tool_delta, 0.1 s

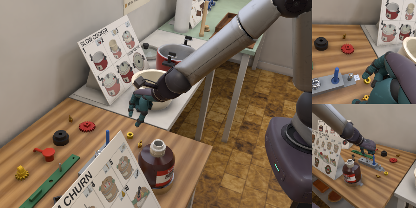R -26 616 817, -29 95 -14, -43 0 90, 26, tips 15 18 124, 15 75 125, 6 43 74, -10 41 64, -22 40 58. Base. Camera 795, 4 56 83, 100 -7 0

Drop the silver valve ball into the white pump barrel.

R507564524503498490501t500500500i500500500m500500500r500500501l500500501 B500500500
